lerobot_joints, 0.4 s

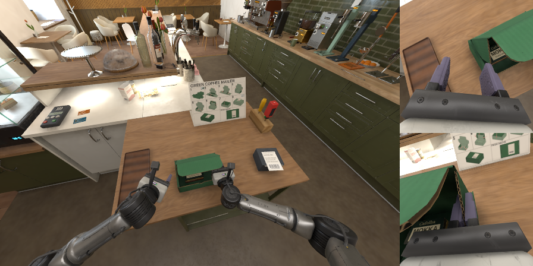R joints 36 35 -71 108 -38 -59 90, 563 -120 1020, 99 12 -12, 11 -99 -3, 2. L joints 29 36 -48 133 7 -81 30, 480 136 1087, 81 -16 -57, -38 -88 -28, 56. Torso joints 471. Base. Head -4 49. Camera 238 -6 1618, 66 -5 -75, -7 -100 0
{"right_j1.pos": 36.1, "right_j2.pos": 35.4, "right_j3.pos": -70.9, "right_j4.pos": 107.8, "right_j5.pos": -38.1, "right_j6.pos": -59.0, "right_j7.pos": 90.1, "right_grip.pos": 2, "left_j1.pos": 28.6, "left_j2.pos": 36.3, "left_j3.pos": -48.1, "left_j4.pos": 132.8, "left_j5.pos": 6.6, "left_j6.pos": -81.3, "left_j7.pos": 30.3, "left_grip.pos": 60, "t1.pos": 470.9, "forward.pos": 0.0, "left.pos": 0.0, "turn_left.pos": 0.0, "pan.pos": -4.2, "tilt.pos": 48.6}

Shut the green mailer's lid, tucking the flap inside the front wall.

{"right_j1.pos": 36.1, "right_j2.pos": 35.3, "right_j3.pos": -71.0, "right_j4.pos": 107.8, "right_j5.pos": -37.9, "right_j6.pos": -58.9, "right_j7.pos": 90.1, "right_grip.pos": 0, "left_j1.pos": 39.1, "left_j2.pos": 38.3, "left_j3.pos": -48.7, "left_j4.pos": 130.8, "left_j5.pos": 26.7, "left_j6.pos": -87.7, "left_j7.pos": 18.6, "left_grip.pos": 60, "t1.pos": 470.8, "forward.pos": 0.0, "left.pos": 0.2, "turn_left.pos": 0.0, "pan.pos": -4.2, "tilt.pos": 48.6}
